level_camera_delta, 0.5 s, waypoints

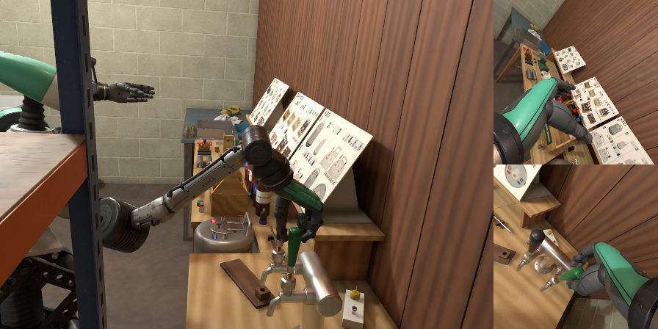R 119 375 707, -2 100 0, 95 2 33, 24, tips 15 27 124, 24 66 125, 7 66 125, -10 40 65, -22 39 59. L -358 216 1455, 99 8 -8, -8 -2 -100, 96, tips 15 12 123, 21 -106 124, 4 -106 125, -13 -107 122, -28 -104 102. Base. Camera 1494, 2 31 95, 100 -6 0

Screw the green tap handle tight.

R501500500500539500479t501514496i499493498m499493497r500500498l501500499 L500501500 B500500500
